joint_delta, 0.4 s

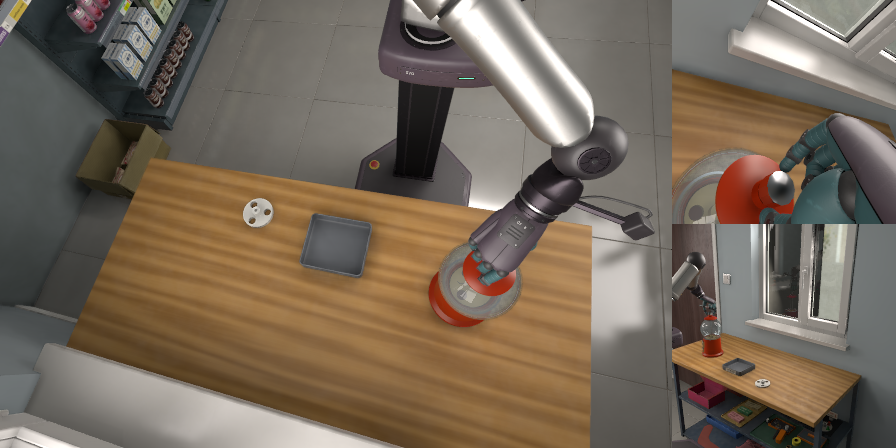R joints 11 45 57 100 96 -67 -69, 553 175 319, 0 1 -100, 86 -51 0, 22, tips 15 22 124, 15 74 125, 6 44 66, -10 42 58, -22 41 52. Torso joints 839. Base. Camera 735 28 939, -31 -20 -93, -23 96 -14

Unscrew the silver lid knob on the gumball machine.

R346595411253706195834495t500503501i500495500m500500508r500498508l501498508 B500500500
